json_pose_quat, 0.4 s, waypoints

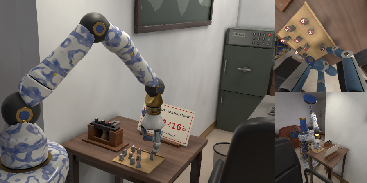R 446 -275 61, 0 0 -100, 29 -96 0, 36, tips 0 29 102, 22 13 147, -22 13 147. Base. Camera -551 -672 608, 87 41 -28, 43 -90 3
{"arm": {"position": [0.446, -0.275, 0.061], "rotation": [0.002, -0.989, -0.145, 0.001], "gripper": 0.036, "thumb": [0.000, 0.029, 0.102], "index": [0.022, 0.013, 0.147], "middle": [-0.022, 0.013, 0.147]}, "base": [0.000, 0.000, 0.000]}

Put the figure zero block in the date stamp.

{"arm": {"position": [0.451, -0.277, 0.059], "rotation": [-0.001, -0.990, -0.140, 0.002], "thumb": [0.000, 0.029, 0.103]}}
